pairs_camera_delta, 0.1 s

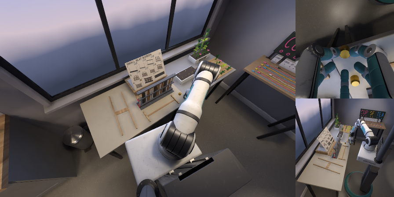R 422 0 1148, 0 55 83, -78 -53 35, 40, tips 0 -28 146, 27 -9 147, 16 23 146, -17 23 146, -27 -9 146. Base. Camera 1015, 0 -55 -83

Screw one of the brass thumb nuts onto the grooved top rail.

position x=+0 y=+2 z=+2 rotation rx=+0.1 ry=+0.1 rz=+0.1 grip=+1 thumb thumb_x=+0 thumb_y=+0 thumb_z=+0 index index_x=+0 index_y=+0 index_z=+0 middle middle_x=+0 middle_y=+0 middle_z=+0 ring ring_x=+0 ring_y=+0 ring_z=+0 little little_x=+0 little_y=+0 little_z=+0 | base forward=+0 left=+0 turn_left=+0.0
